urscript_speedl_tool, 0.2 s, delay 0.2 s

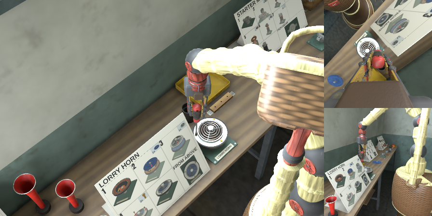R 38 1304 900, -2 100 -2, -100 -2 -6, 30. Base. Camera 1552, -6 82 58, 100 7 0

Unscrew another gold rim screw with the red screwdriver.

speedl(in_tool([-0.002, 0.000, -0.022, -0.01, -0.02, 0.59]), a=5)
rq_move(254)
set_base([0.000, 0.000, 0.00])
